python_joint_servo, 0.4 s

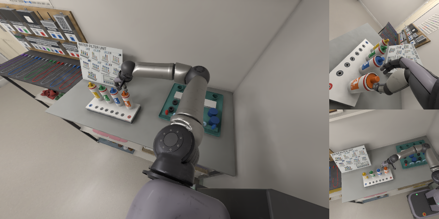R joints 68 98 110 106 -107 -52 29, 460 -439 209, 3 -2 -100, 97 -24 4, 37, tips 12 15 105, 20 64 105, 5 65 106, -8 34 55. Torso joints 768. Base. Head -71 54. Camera 73 -71 671, 19 -55 -82, -95 -32 0
arm.servo_j([1.184, 1.703, 1.922, 1.851, -1.862, -0.911, 0.514])
arm.gripper.move(0.037)
arm.move_thumb(0.012, 0.015, 0.105)
arm.move_index(0.020, 0.064, 0.105)
arm.move_middle(0.005, 0.065, 0.106)
arm.move_ring(-0.008, 0.034, 0.055)
torso.move(0.768)
base.move(0.000, 0.000, 0.000)
head.move(-1.244, 0.951)

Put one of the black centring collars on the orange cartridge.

arm.servo_j([1.193, 1.738, 1.897, 1.768, -1.852, -0.912, 0.535])
arm.gripper.move(0.049)
arm.move_thumb(0.012, 0.009, 0.104)
arm.move_index(0.020, 0.070, 0.105)
arm.move_middle(0.005, 0.070, 0.106)
head.move(-1.241, 0.951)
